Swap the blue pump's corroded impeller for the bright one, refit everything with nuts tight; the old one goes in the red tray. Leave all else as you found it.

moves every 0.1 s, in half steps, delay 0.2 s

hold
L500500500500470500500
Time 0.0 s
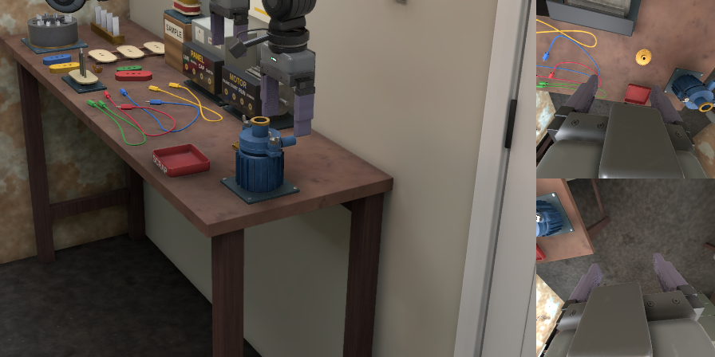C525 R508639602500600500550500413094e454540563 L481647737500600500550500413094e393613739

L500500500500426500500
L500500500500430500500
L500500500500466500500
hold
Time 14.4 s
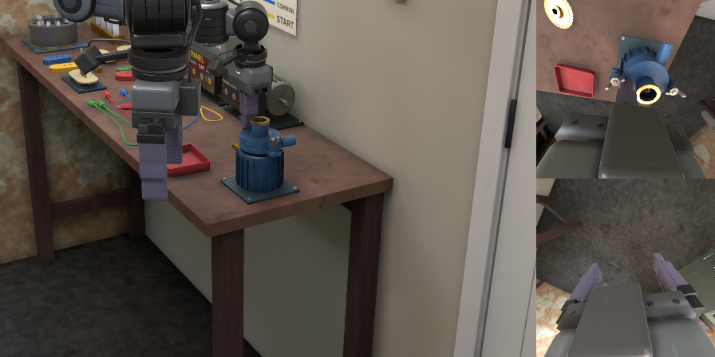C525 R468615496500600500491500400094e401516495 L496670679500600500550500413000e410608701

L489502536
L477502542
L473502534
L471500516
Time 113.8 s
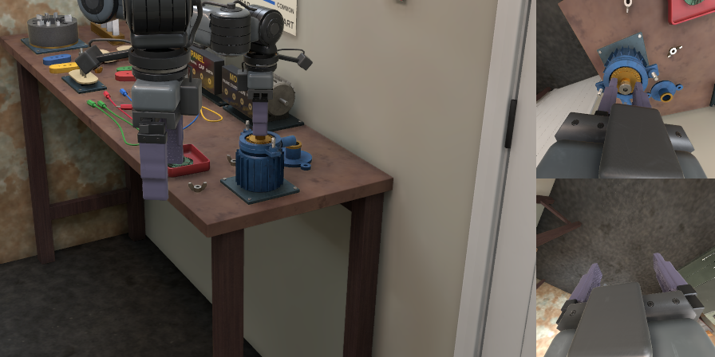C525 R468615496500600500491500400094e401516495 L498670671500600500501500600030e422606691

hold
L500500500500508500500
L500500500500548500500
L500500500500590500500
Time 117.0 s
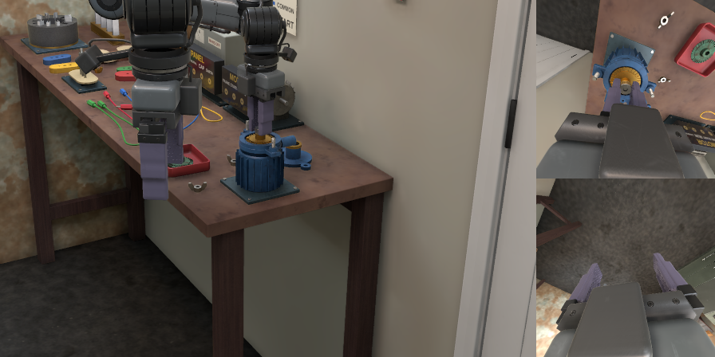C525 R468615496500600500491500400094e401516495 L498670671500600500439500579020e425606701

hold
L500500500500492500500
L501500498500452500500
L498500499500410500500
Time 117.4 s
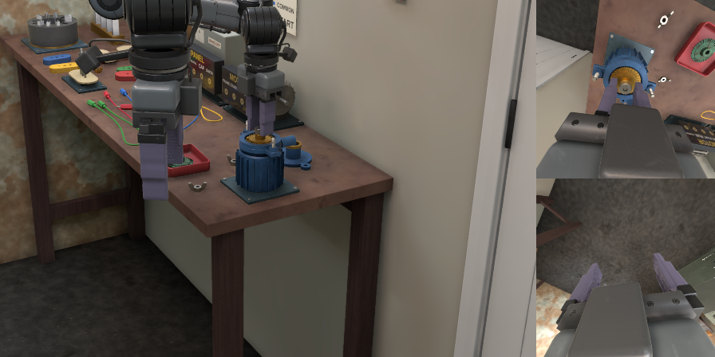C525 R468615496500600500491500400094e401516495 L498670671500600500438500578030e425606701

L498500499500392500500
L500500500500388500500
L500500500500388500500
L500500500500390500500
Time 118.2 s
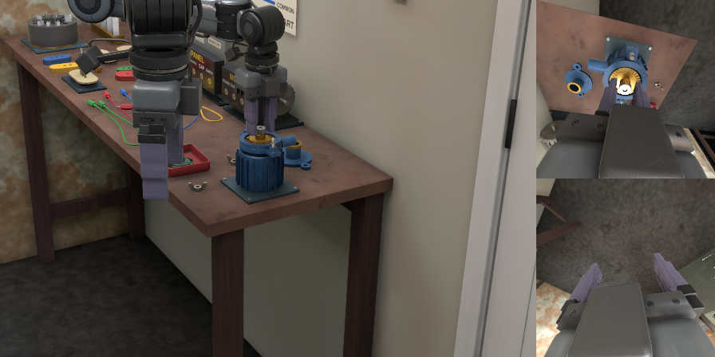C525 R468615496500600500491500400094e401516495 L498670671500600500420499440030e415608699

L500500500502390501500
L500500500502390501500
L500500500501390498500
L500500500501388498500
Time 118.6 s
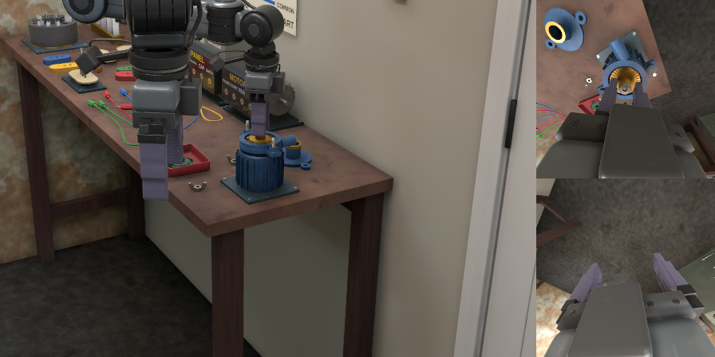C525 R468615496500600500491500400094e401516495 L498670671499600500504500400030e413608699

L500500500500388500500
L502500501500390500500
L500500500500390500500
L500500500500388500500
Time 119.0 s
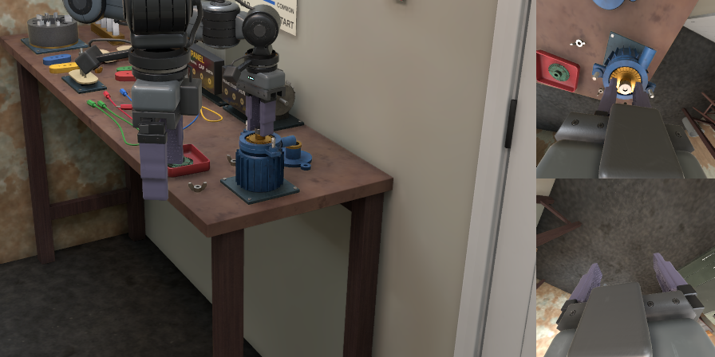C525 R468615496500600500491500400094e401516495 L498670671500600500571500430030e413608699

L500500500500390500500
L500500500500390500500
L500500500502388501500
L500500500502388501500
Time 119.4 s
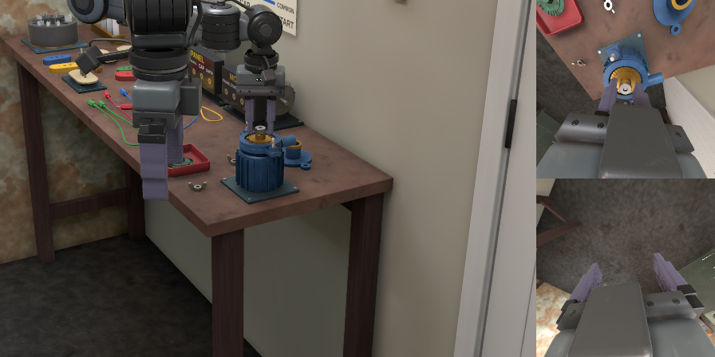C525 R468615496500600500491500400094e401516495 L498670671500600499600500508030e415608697

L503498500500390500500
L500500500500390500500
L500500500502390501500e511496488
L500500500502398501500e503498500
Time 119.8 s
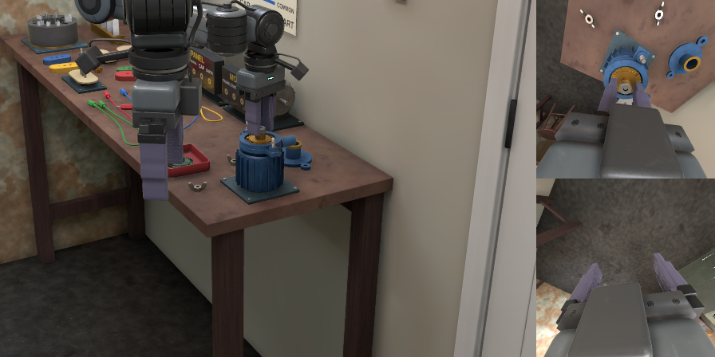C525 R468615496500600500491500400094e401516495 L498670671500600499558500581030e420607693

L499500504500436500500
L500500500500478500500
hold
hold
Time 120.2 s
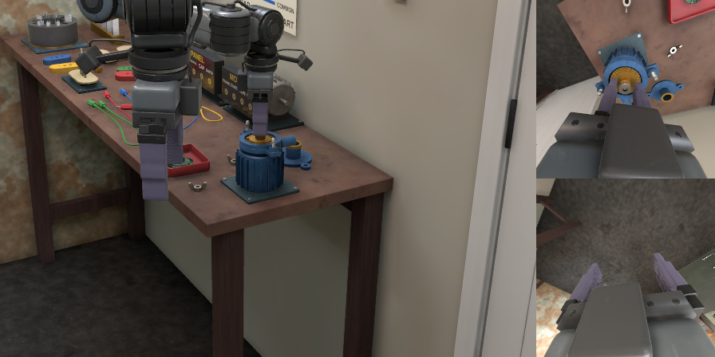C525 R468615496500600500491500400094e401516495 L498670671500600500501500600030e422606691

L500500500500502500470
hold
L500500500500500500500
hold
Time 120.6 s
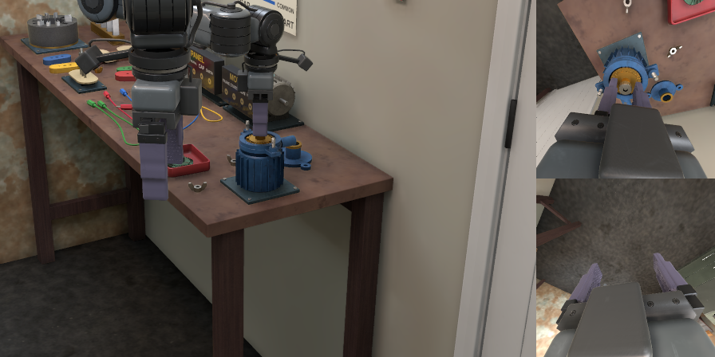C525 R468615496500600500491500400094e401516495 L498670671500600500502500600030e422606691

L500500500500508500500
L500500500500548500500
L500500500500590500500
L500500500500608500500
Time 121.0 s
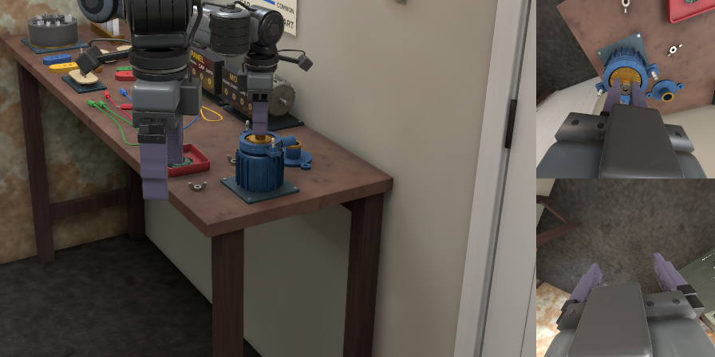C525 R468615496500600500491500400094e401516495 L498670671500600500517500598020e421606692

L500500500500612500500
L500500500500614500500
L500500500500614500500
L500500500500612500500
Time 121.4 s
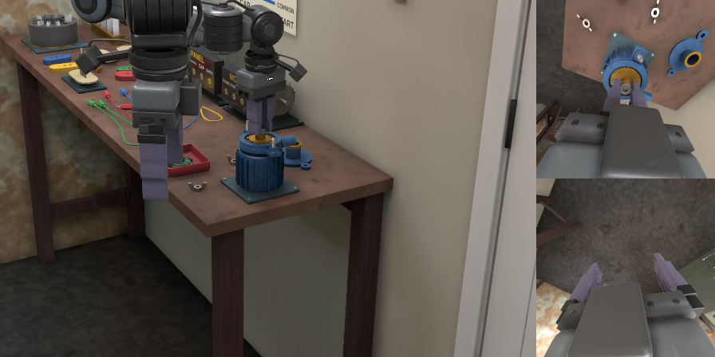C525 R468616496500600500491500400094e401516495 L498670671500600500585500552020e417607697

L500500500500612500500
L500500500500612500500
L500500500500612500500
L500500500500612500500
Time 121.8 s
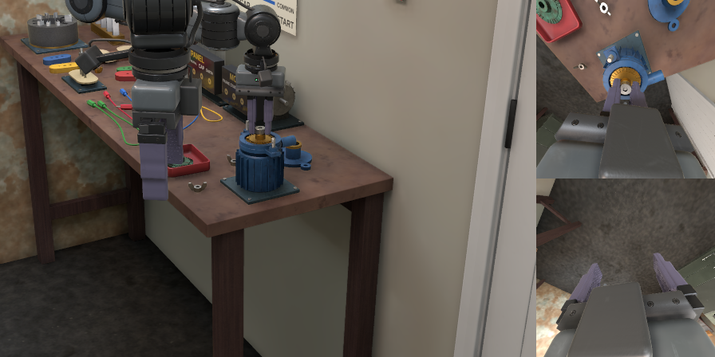C525 R468616496500600500491500400094e401516495 L498670671500600500595500469020e414608699

L500500500500610500500
L500500500500610500500
L500500500500612500500
L500500500500612500500
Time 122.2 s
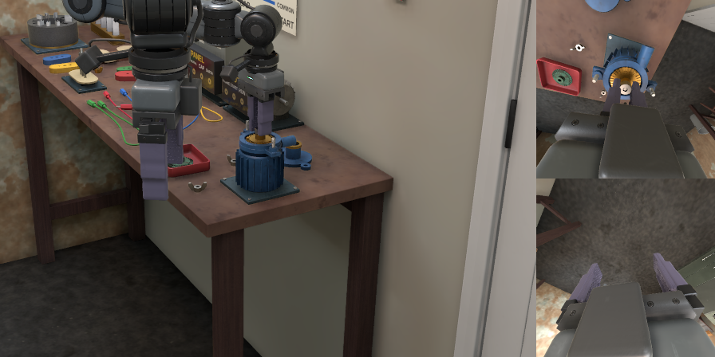C525 R468615496500600500491500400094e401516495 L498670671500600500538500408020e413608700

L500500500500610500500
L500500500500610500500
L500500500500612500500
L500500500500612500500
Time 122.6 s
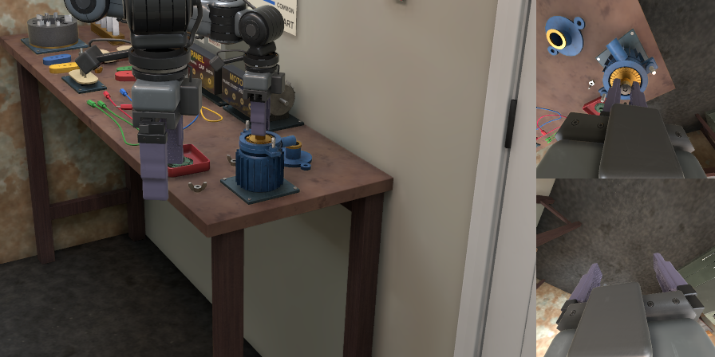C525 R468615496500600500491500400094e401516495 L498670671500600500465500406020e413608700

L500500500500610500500
L500500500500612500500e530498499
L500500500500612500500
L500500500500610500500
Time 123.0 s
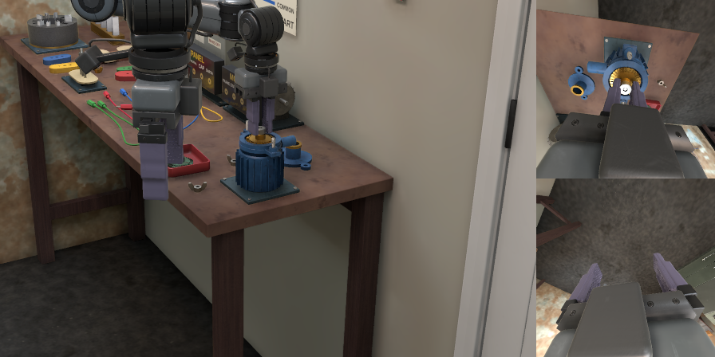C525 R468615496500600500491500400094e401516495 L498670671500600500406500466020e417608700

L500500500500610500500
L500500500500612500500e520494507
L500500500500604500510e506498502
L500500500500564500500
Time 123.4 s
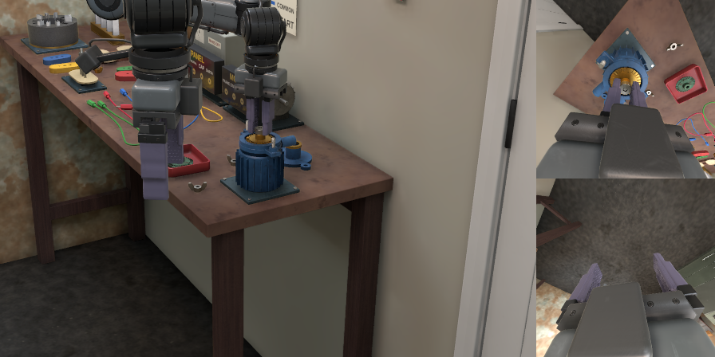C525 R468615496500600500491500400094e401516495 L498670671500600500419500559020e424606701

hold
hold
hold
hold
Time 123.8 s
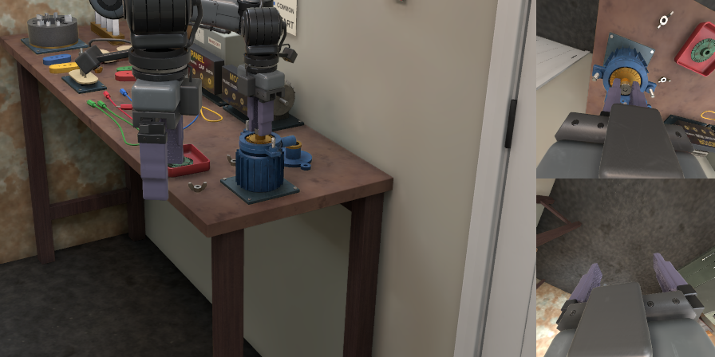C525 R468615496500600500491500400094e401516495 L498670671500600500439500579024e425606701

L500500500500492500500
L501500498500452500500
L500500500500410500500
L498500499500392500500
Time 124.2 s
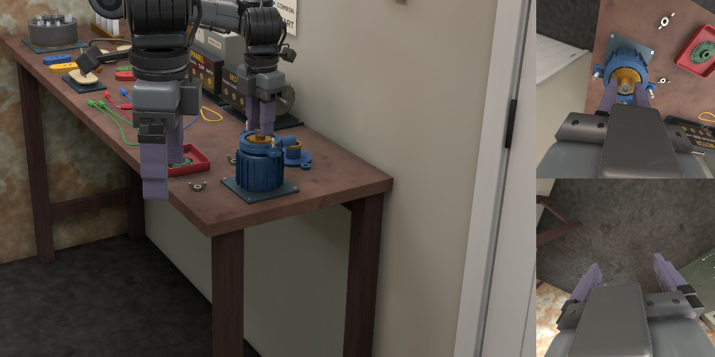C525 R468615496500600500491500400094e401516495 L499670671500600500427500568030e424607700

L500500500500388500500
L500500500500390500500
L500500500500390500500
L500500500501390498500
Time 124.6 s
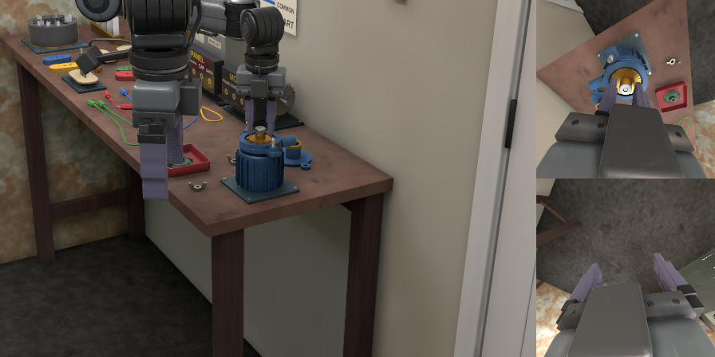C525 R468615496500600500491500400094e401516495 L498670671500600500401500490030e417608699

L500500500501390498500
L499500502500388500500
L500500500500388500500
L500500500500390500500
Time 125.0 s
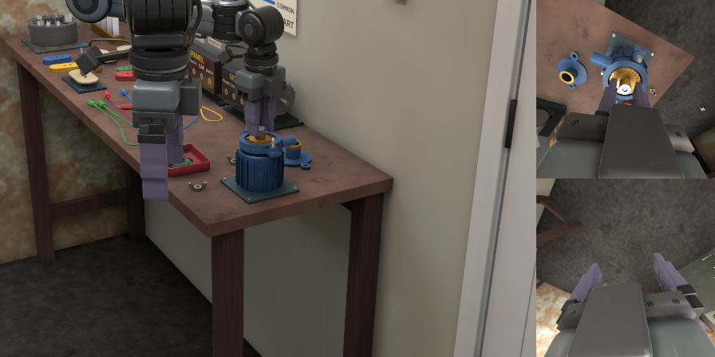C525 R468615496500600500491500400094e401516495 L498670671500600500434500425030e414608700

L502500501500390500500
L500500500500388500500
L500500500500388500500
L500500500500390500500
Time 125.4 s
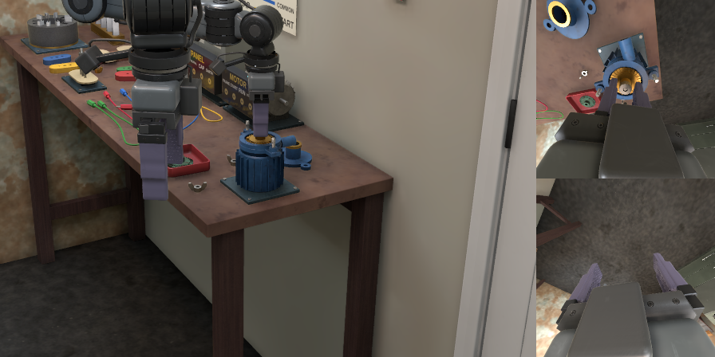C525 R468615496500600500491500400094e401516495 L498670671500600500526500403030e413608699

L501500498500390500500
L500500500500390500500
L500500500502388501500
L500500500502388501500
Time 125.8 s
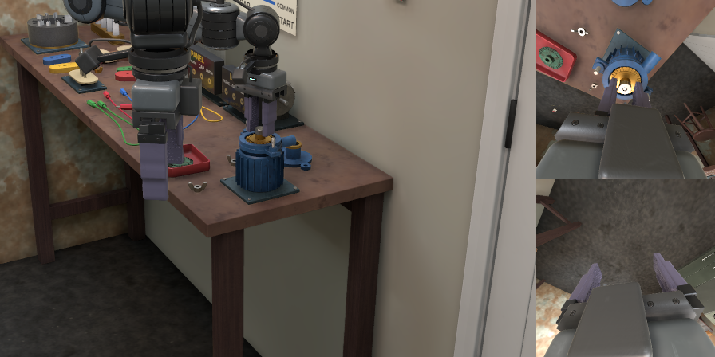C525 R468615496500600500491500400094e401516495 L498670671500600499590500456030e414608698

L502498501500390500500
L499500502500390500500
L500500500500388500500
L501500498500390500500
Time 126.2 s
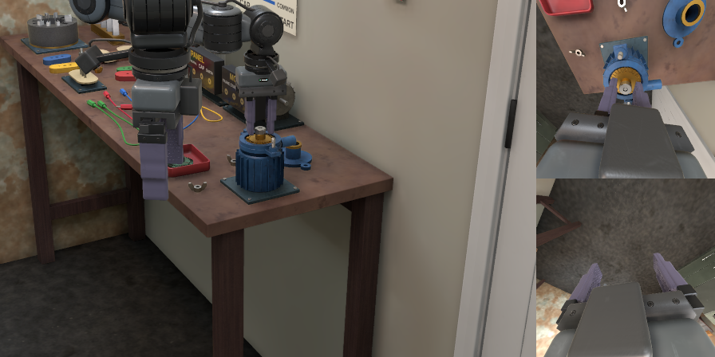C525 R468615496500600500491500400094e401516495 L498670671500600499595500530030e417608696

L500500500502390501500e520494482
L500500500502388501500e514496491
L500500500502398501500e506498495
L500500500500438500500
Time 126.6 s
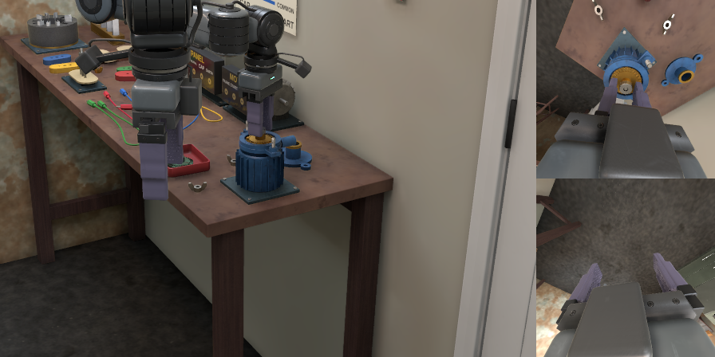C525 R468615496500600500491500400094e401516495 L498670671500600500529500596030e421606691

L502500501500478500500
hold
hold
L500500500500502500470
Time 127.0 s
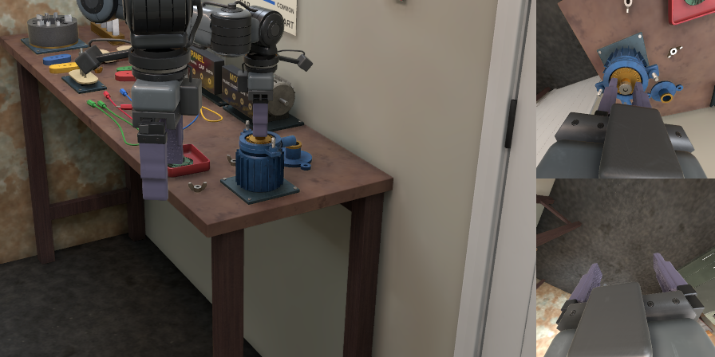C525 R468615496500600500491500400094e401516495 L498670671500600500501500600030e422606690

hold
hold
hold
hold
hold
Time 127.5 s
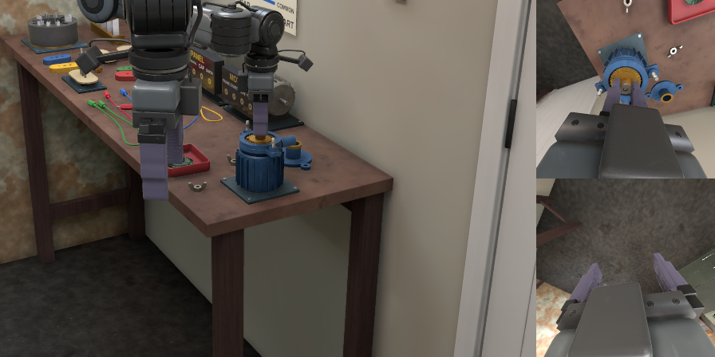C525 R468615496500600500491500400094e401516495 L498670671500600500502500600021e422606690

L498500499500508500500
L500500500500548500500
L500500500500590500500
L500500500500608500500
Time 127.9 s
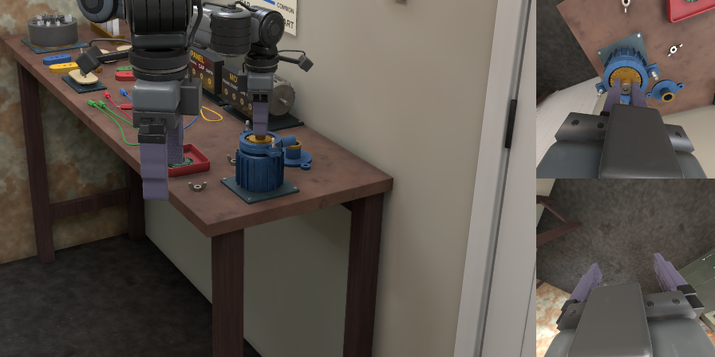C525 R468615496500600500491500400094e401516495 L498670671500600500517500598020e421606692

L500500500500612500500
L500500500500612500500
L500500500500612500500
L500500500500612500500
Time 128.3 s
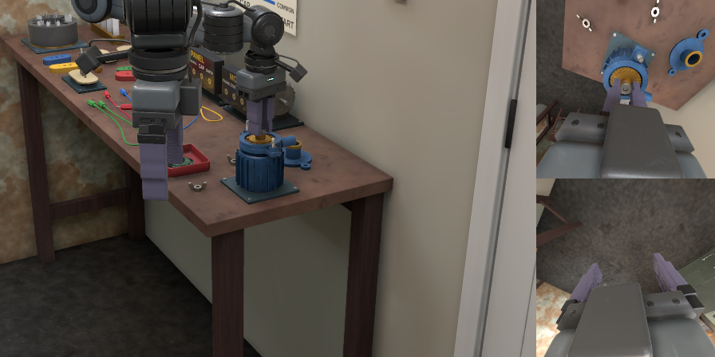C525 R468616496500600500491500400094e401516495 L498670671500600500585500552020e417607696

L500500500500612500500
L500500500500612500500
L500500500500610500500
L500500500500610500500
